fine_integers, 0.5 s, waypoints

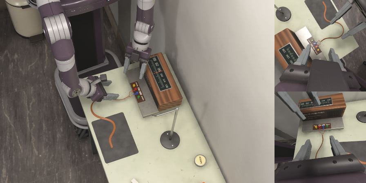R 431 -54 119, -3 73 -69, 100 4 -1, 60. L 408 57 150, 34 -34 -88, -72 -70 -1, 60. Camera 1291 -375 1782, -43 22 -88, 41 91 3
43103,-5416,11892,-16996,-17664,-7277,5986,40760,5702,15046,26524,-11197,6739,6019

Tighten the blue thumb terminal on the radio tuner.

43019,-5602,12292,-16935,-17651,-7150,5986,40787,5774,14959,26514,-11198,6781,6019
